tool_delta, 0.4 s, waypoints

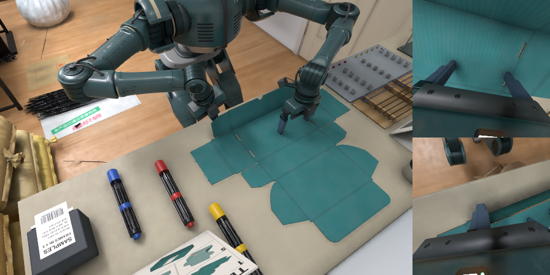R 20 623 553, 27 95 16, 82 -31 48, 0. L 295 652 553, 1 100 -1, 87 0 50, 110. Base. Camera 666, -1 80 61, 100 1 0

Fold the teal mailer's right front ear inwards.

R452485512500500500501 L507502520497503503501 B500500500
